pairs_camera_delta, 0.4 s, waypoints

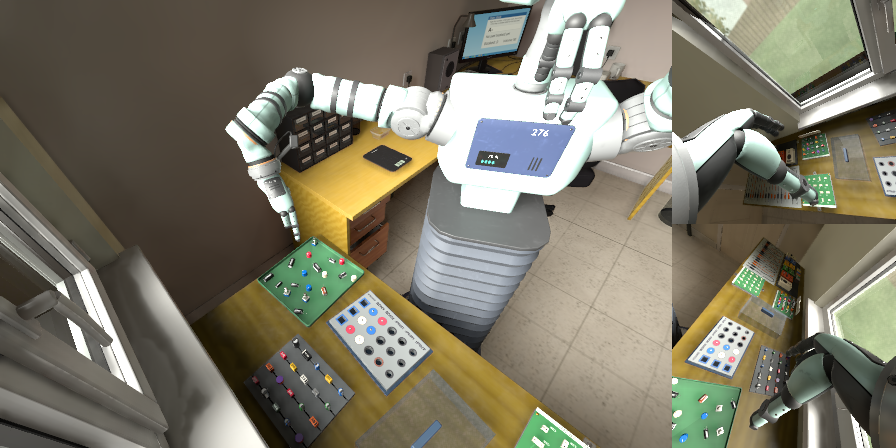R -100 -8 681, 9 56 82, 36 75 -55, 61, tips 13 -11 103, 13 89 104, 5 37 62. L 223 -140 321, 5 71 70, 30 -68 67, 81, tips 13 10 103, 18 -89 104, 3 -90 105. Base. Camera 875, -5 -71 -70

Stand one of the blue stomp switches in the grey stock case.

R: position x=+23 y=+19 z=+178 rotation rx=-7.3 ry=-9.3 rz=-14.1 grip=+1 thumb thumb_x=+0 thumb_y=+0 thumb_z=+0 index index_x=+1 index_y=+0 index_z=+0 middle middle_x=+0 middle_y=+0 middle_z=+0 | L: position x=+0 y=-2 z=+0 rotation rx=-0.1 ry=+0.0 rz=+0.0 | base forward=+0 left=+0 turn_left=+0.0
